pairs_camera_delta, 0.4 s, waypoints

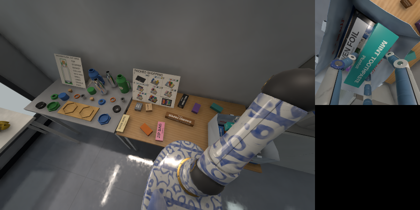R 532 141 659, 1 56 83, 25 -80 54, 68, tips 0 -35 153, 39 24 153, -39 24 153. Base. Camera 848, 0 -57 -82

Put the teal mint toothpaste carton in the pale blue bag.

position x=-1 y=+31 z=+45 rotation rx=+0.0 ry=+0.1 rz=+0.0 grip=-15 thumb thumb_x=+0 thumb_y=+9 thumb_z=-2 index index_x=-4 index_y=-7 index_z=+0 middle middle_x=+4 middle_y=-7 middle_z=+0
